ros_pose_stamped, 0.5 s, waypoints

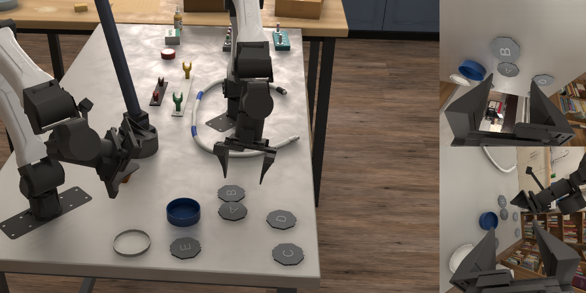R 228 -151 170, 31 83 -48, 28 40 87, 75. L 330 38 64, 18 -38 -91, 82 57 -8, 75. Camera 1070 -743 838, -61 58 -54, 69 72 -1
right_pose: {position: {x: 0.2276, y: -0.1505, z: 0.1701}, orientation: {x: 0.205, y: 0.834, z: 0.509, w: 0.058}}
right_gripper: {position: 0.0750}
left_pose: {position: {x: 0.3303, y: 0.0383, z: 0.0642}, orientation: {x: 0.443, y: 0.870, z: -0.133, w: 0.170}}
left_gripper: {position: 0.0750}

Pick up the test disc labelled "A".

right_pose: {position: {x: 0.2286, y: -0.1477, z: 0.1693}, orientation: {x: 0.191, y: 0.839, z: 0.506, w: 0.060}}
left_pose: {position: {x: 0.3379, y: 0.0136, z: 0.0434}, orientation: {x: 0.490, y: 0.840, z: -0.112, w: 0.203}}
